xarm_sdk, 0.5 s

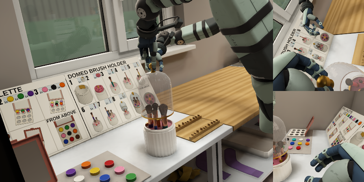R 538 -175 239, -49 52 -71, 71 70 2, 18, tips 13 24 104, 20 55 106, 5 55 105, -8 34 55. L 451 52 307, -4 3 -100, -62 79 5, 16, tips 13 -21 105, 20 -50 106, 5 -50 105, -9 -36 47. Base. Camera 91 809 469, 48 -83 -28, -88 -46 -12
right.set_servo_cartesian([538.4, -175.4, 238.7, 178.3, -45.1, 135.7])
right.set_gripper_position(191)
right.move_thumb(12.7, 24.2, 104.2)
right.move_index(20.4, 54.9, 105.6)
right.move_middle(5.0, 54.9, 105.4)
right.move_ring(-8.3, 33.7, 55.1)
left.set_servo_cartesian([450.7, 52.2, 307.0, 177.3, -0.5, -141.9])
left.set_gripper_position(171)
left.move_thumb(13.1, -21.2, 104.5)
left.move_index(20.1, -49.7, 105.5)
left.move_middle(5.0, -50.4, 105.0)
left.move_ring(-8.6, -36.2, 46.8)
base.move(0.0, 0.0, 0.0)

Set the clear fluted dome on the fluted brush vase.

right.set_servo_cartesian([538.4, -175.5, 238.7, 178.2, -45.1, 135.7])
right.set_gripper_position(194)
right.move_thumb(12.6, 24.8, 104.1)
right.move_index(20.3, 55.4, 105.6)
right.move_ring(-8.2, 33.7, 55.2)
left.set_servo_cartesian([450.4, 52.1, 270.8, 177.3, -0.5, -142.0])
left.set_gripper_position(17)
left.move_thumb(16.0, -43.3, 97.5)
left.move_index(17.8, -37.7, 101.0)
left.move_middle(4.4, -42.3, 101.9)
left.move_ring(-8.6, -35.6, 47.2)
